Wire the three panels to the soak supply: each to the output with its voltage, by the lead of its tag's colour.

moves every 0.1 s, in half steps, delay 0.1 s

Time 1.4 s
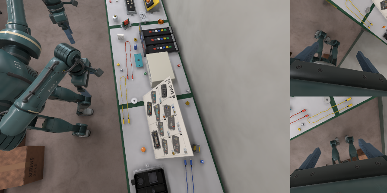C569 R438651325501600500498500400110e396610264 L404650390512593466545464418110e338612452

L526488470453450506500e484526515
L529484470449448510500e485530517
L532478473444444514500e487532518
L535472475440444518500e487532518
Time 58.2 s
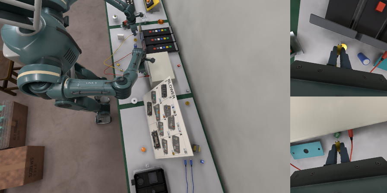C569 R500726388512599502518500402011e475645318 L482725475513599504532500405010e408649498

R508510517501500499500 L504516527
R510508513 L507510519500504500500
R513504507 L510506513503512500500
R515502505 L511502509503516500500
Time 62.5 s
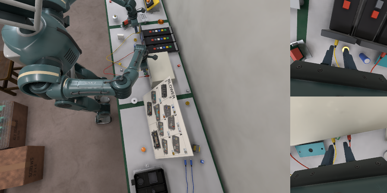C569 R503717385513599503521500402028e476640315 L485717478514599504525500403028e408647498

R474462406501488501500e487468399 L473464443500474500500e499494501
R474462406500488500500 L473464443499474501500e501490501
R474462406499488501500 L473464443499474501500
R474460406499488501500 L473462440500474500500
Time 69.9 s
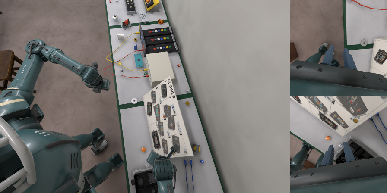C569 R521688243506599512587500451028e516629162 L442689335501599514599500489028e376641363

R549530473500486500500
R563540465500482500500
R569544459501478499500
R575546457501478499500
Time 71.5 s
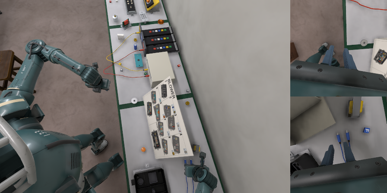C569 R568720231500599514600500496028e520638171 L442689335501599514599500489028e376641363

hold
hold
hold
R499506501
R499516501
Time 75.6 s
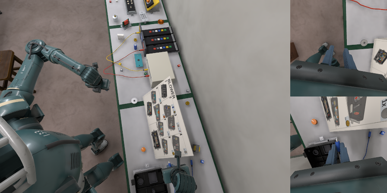C569 R532694233498599514598499520010e511633154 L442689335501599514599500489028e376641363

R412524547500486503500
R418540550501486501500
R419550552500488500500
R421554550500490500500
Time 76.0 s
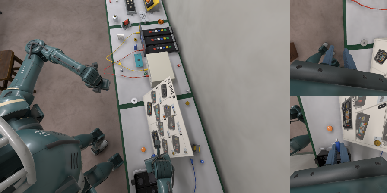C569 R514700244496599513596500529010e516632162 L442689335501599514599500489028e376641363

R422558552500490503500e533504581
R424560550500488503500
R427558550500488500500
R428558549500490500500
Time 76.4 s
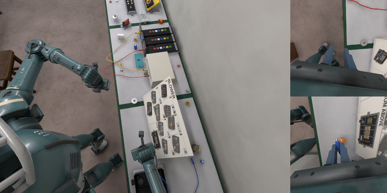C569 R497713256495599512593500537010e523634180 L442689335501599514599500489028e376640363

R441556545500492500500
R454554538503494500500
R471554530503496500500e497530558
R485552525
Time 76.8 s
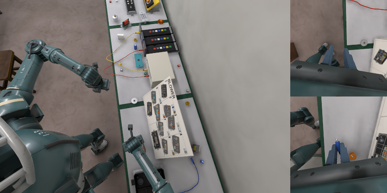C569 R486725266494599512590500543010e525642198 L442689335501599514599500489028e376640363

R492544521
R495536515
R497526508
R498518504
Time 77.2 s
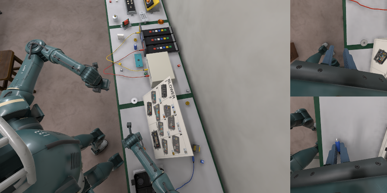C569 R484735270494599513590500543010e525647206 L442689335501599514599500489028e376641363

R500512500
R500506500
R500502500
hold
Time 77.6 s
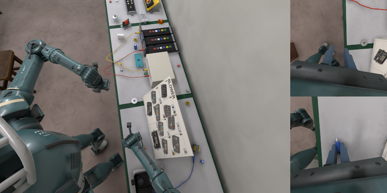C569 R484737270494599513590500543010e524649207 L442689335501599514599500489028e376641363

hold
R500500500500500500518
hold
hold
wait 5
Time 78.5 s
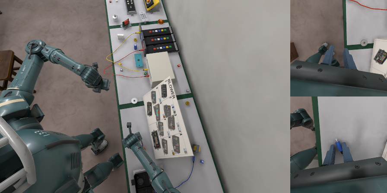C569 R484737270494599513590500543025e524649207 L442689335501599514599500489028e376641363

hold
hold
R501496499
R501486499
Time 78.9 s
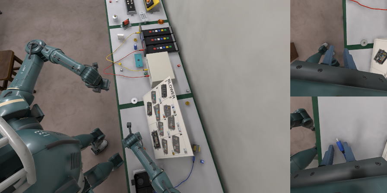C569 R484737270494599513590500543028e524649207 L442689335501599514599500489028e376641363

R504472496
R506456492 L501500499
R513444485 L503502494
R528438474500504500500 L507504487500498500500
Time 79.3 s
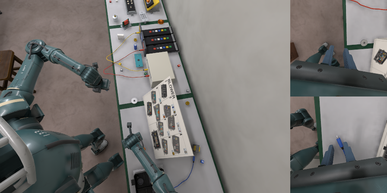C569 R485731269494599513590500543028e525646205 L442689335501599514599500489028e376641363

R545438463500506500500 L513508479500496500500
R561440453499508501500e498456414 L518510472500494500500
R568444447499508501500 L521512469500494500500
R572444442500508500500 L522514468500494500500
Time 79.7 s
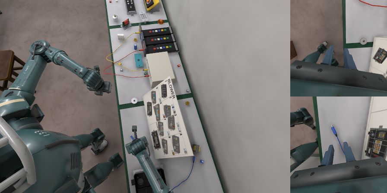C569 R494717261494599513592500539028e525637190 L444691331501599514600500491028e380642363

R572444442499508499500 L522514465500494500500
R574442444499510499500 L522514465500494500500
R574444444500510500500 L522514465499494499500
R574448444500510500500 L524512464499494499500
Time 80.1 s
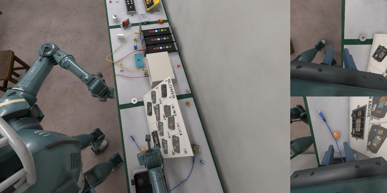C569 R509705248495599513594500533028e519633169 L449694324500599514600501496028e390644361

R575456445499510499500 L528516457500492500500
R576466452499510499500 L534520449500490500500
R578482457500510500500 L541526436500488500500e573516469
R579496461500510500500 L549530423500486500500e585516458
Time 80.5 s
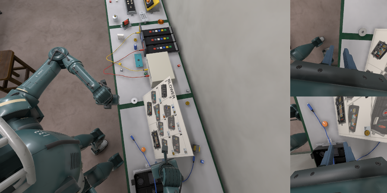C569 R525695236496599513597500526028e512633156 L455697315499599514600501502028e400647357

R577506465499512499500 L555532415500484500500e588524447
R577510465499512499500 L557534412499484499500e585526439
R577510465500510500500 L556534414499484499500e578524434
R577510465501512499500 L556534414499484499500
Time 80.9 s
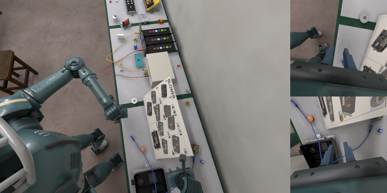C569 R542695227497599513598500518028e510634153 L466704297497599514599501514028e419652346

R574514471500512497500 L555532415500484497500
R571518479499510499500 L549532423500484497500
R565528493499508499500 L540530437500488500500
R558542509500508500500e526494542 L529526455500490500500e518510467
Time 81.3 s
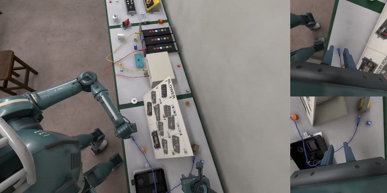C569 R558698221498599514600500510028e512634155 L478711279496599514597500526028e433657330

R549554522500508500500 L521522469499492499500
R546560534500508497500 L515522478499494499500
R540564536500506497500 L513522482500496500500
R537560533500506500500 L512520483500496500500
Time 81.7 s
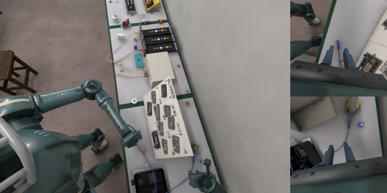C569 R568707223499599514600501505028e518634166 L482716272495599513595500532028e438660321

R530546526500504500500 L509514486500496500500
R521530519 L506510492
R511516512
R506506506501502499500 L501502499
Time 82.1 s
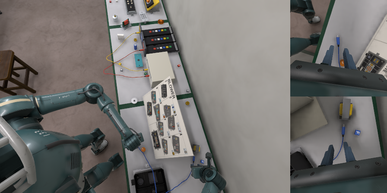C569 R576720230499599513600500502028e522639177 L485720268495599513594500535028e439661317

hold
hold
R499500499
R501504501500502500500 L499504501500498500500
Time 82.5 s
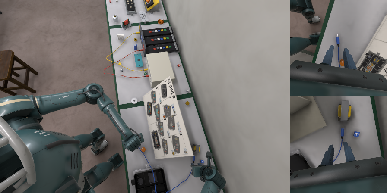C569 R576720231500599514600500501028e523639178 L485720268495599513594500535028e439662317

R504510504500508500500 L497510503500496500500
R508520512499516501500 L496520504500492500500
R514530520499524501500 L494530506500490500500
R516536526500528500500 L494538508501488499500
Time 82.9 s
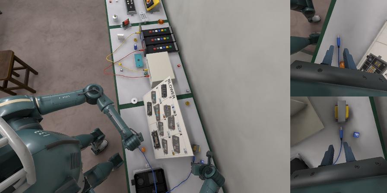C569 R578723232501599514600500492028e523640180 L484723269494599513592500539028e438663317

R515540522500526500500e505514540 L494542508500490497500
R512540516500518500500 L496540507499492499500
R507536510 L497536506
R503532506500504500500 L498530504
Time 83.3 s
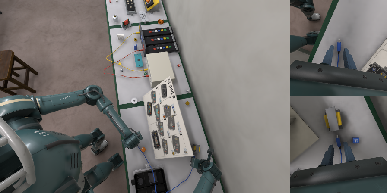C569 R580731237503599513597500477028e525644189 L483731270494599512590500544028e436667318

R503524503 L497524503
R500516503 L499518501
R499510501 L500510500
R500506500 L500506500
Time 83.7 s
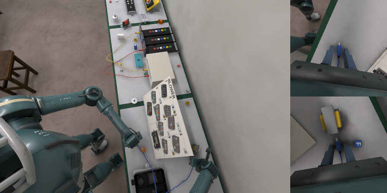C569 R581737237503599513597500475028e524648192 L483737271494599512589500545028e435670317

hold
hold
R500504500500500500472 L500506500501500501472
hold
hold
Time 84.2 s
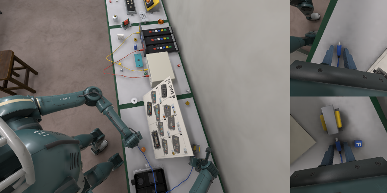C569 R581737237503599513597500475026e524648192 L483737271494599512589500545027e435670317

hold
hold
hold
hold
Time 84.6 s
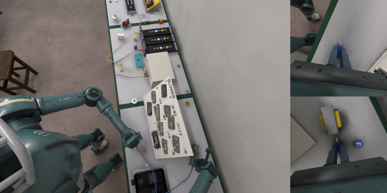C569 R581737237504599513597500475010e524648192 L483737270493599512589500545010e435670317

hold
R500496497 L501498501
R500488494 L501490501499502499500
R503470492 L501472501499504499500e505480511
R502454487 L499456501500508500500
R499438482 L498442504501512501500
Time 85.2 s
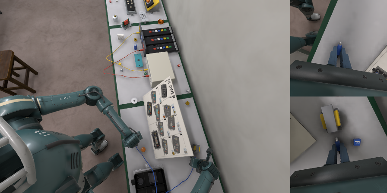C569 R581734236503599513597500475010e524646190 L483734271494599512590500544010e435668318

R496428476500502500500 L497430508500514500500
R494418473500506500500e493452449 L494422511500518500500
R489412471500508500500 L493420515500522500500
R485410470499508501500 L492418518501526501500e499450528
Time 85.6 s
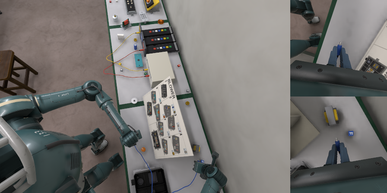C569 R581721232504599513597500474010e523638180 L482722272496599513594500535010e436662323

R487410469499508501500 L491416520501526501500
R487408469500508500500 L491416520500526500500
R487408469500508500500 L491418520500526500500e494438528
R485406470500508500500 L491416520500526500500e495422524
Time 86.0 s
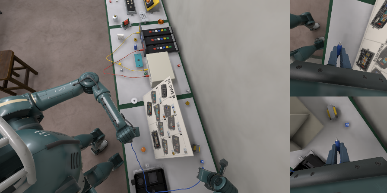C569 R577699225505599513594500467010e519631169 L480701277499599514599499514010e436651328

R485410470499508501500 L492416518501526501500
R487418471499508501500e493492484 L492424518500524503500e490426518
R489430477500506500500e488490481 L493438515499520501500e488424514
R492450483500504500500 L497454511500514500500e488442508
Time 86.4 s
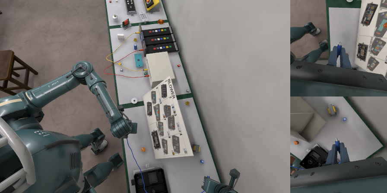C569 R574679218506599512592500461010e515628162 L478684281501599514600500495010e434635333

R496470490 L497472506500510500500e493466504
R500488494499502501500 L500488503
hold
hold
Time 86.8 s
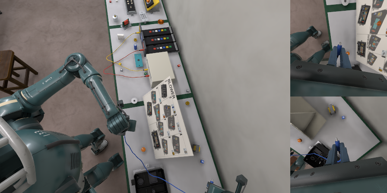C569 R573672216506599512591500459010e514626160 L477677282502599514599500487010e432627335

hold
hold
hold
hold
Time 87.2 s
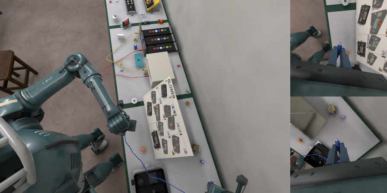C569 R573672216506599512591500459010e514626160 L478677282502599514599500487010e432627335

hold
hold
hold
hold
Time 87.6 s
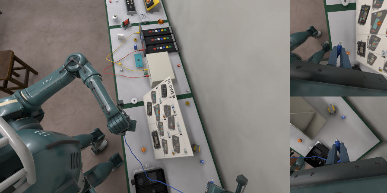C569 R573672216506599512591500459010e514626160 L478677282502599514599500487010e432627335

hold
hold
hold
hold
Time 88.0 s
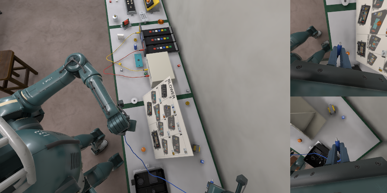C569 R573672216506599512591500459010e514626160 L478677282502599514599500487010e432627335

hold
hold
hold
hold
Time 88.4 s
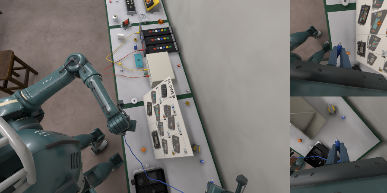C569 R573672216506599512591500459010e514626160 L478677282502599514599500487010e432627335

hold
hold
hold
hold
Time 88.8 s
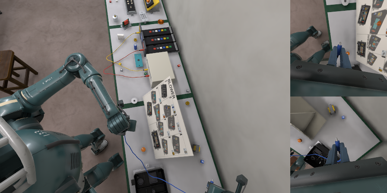C569 R573672216506599512591500459010e514626160 L478677282502599514599500487010e432627335

hold
R489498505500502500500 L494498508500504500500
R473496512500504500500 L490494518500508500500
R451492521500508500500 L482488533500512500500
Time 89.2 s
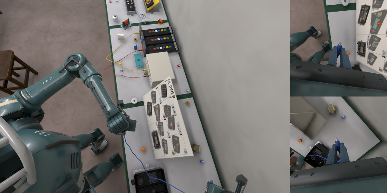C569 R572672216506599512591500458010e514626160 L477677283502599514599500486010e432627335

R431490529500510500500 L476486547500518500500
R414488537500512500500 L470482561500524500500
R403488543501516501500 L466480568500528500500
R398488544501516501500 L463478571500530500500
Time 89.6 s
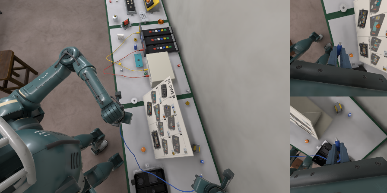C569 R558670223508599512587499452010e512627156 L472674292504599513596500473010e424626343

R398488544500516503500 L464480570501528501500
R398486544500516503500 L464480570501528501500
R397486545500516503500e508476517 L463478571501528501500
R397486545500516503500 L463478571500530500500
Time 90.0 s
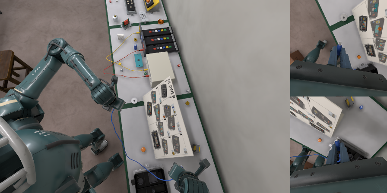C569 R537667233509599511581499441010e512627156 L465669308507599512588500453010e409626354

R401488544499516501500 L463480568500528500500
R410490542500514500500 L467482561501526501500
R424490533501512501500 L473484553501522501500e444496514
R444492523500508503500 L481488538501516499500
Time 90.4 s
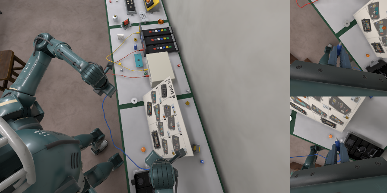C569 R518664242510599510574499433010e515620163 L458665321509599510578500437010e394627360

R467496515500506503500 L487494524501510499500
R486498508 L494498511
R496500501500500500500 L500500503
hold
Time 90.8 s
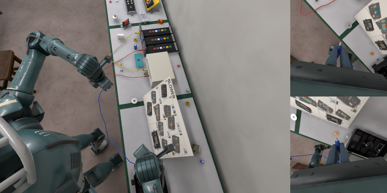C569 R508663247510599510570500429010e516617168 L454663328511599510570500429010e387627362

R500500500
hold
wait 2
B501502500
B502505499
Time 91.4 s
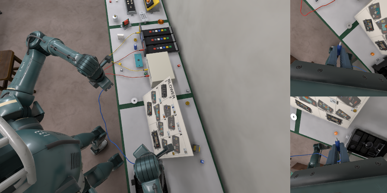C569 R507663247510599510570500429010e516617168 L454663328510599510570500429010e387627361

B504508498
B505511497
B507514496
B508517495
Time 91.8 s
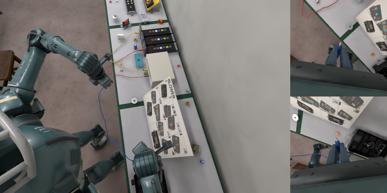C569 R506663250510599510570500428010e515617171 L454663332510599510570500429010e387627365

B510520494
B511523494
B512526493
B513528492
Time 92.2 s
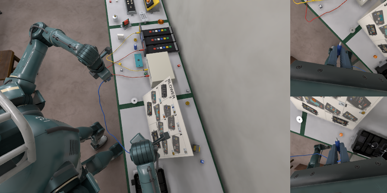C569 R504663258510599510568500427010e512617178 L453663341511599510569500427010e387627374

B515530492
B516532491
B517534491
B517535490
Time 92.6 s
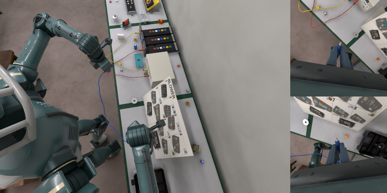C569 R501663268510599509567500426010e506617189 L452663352511599510567500426010e386627388

B517537490
B518538490
B519538490
B519539489
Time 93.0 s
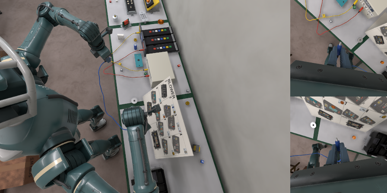C569 R497663284511599509564500423010e500617203 L450663370511599509565500424010e386627406

B519539489
B519539489
B519539489
B518538489
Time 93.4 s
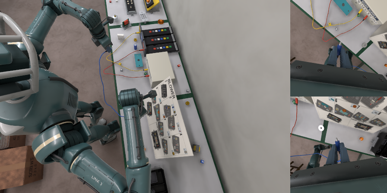C569 R494663299511599509562500421010e494617218 L450663386511599509562500421010e387627425

B518537490
B518536491
B517535491
B516533491
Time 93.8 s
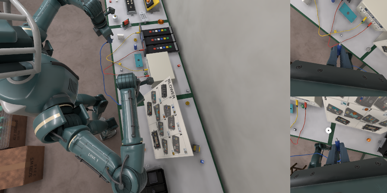C569 R491663314511599508559500419010e489617233 L450663402512599508560500420010e388627442

B515531491
B514529492
B512527493
B511524493
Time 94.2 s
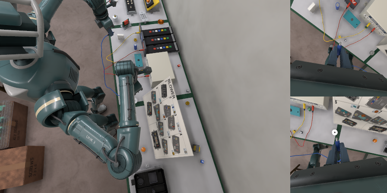C569 R489663326511599508557500418010e485617245 L450663415512599508557500418010e390627457

B511521494
B509519495
B508516496
B506513496
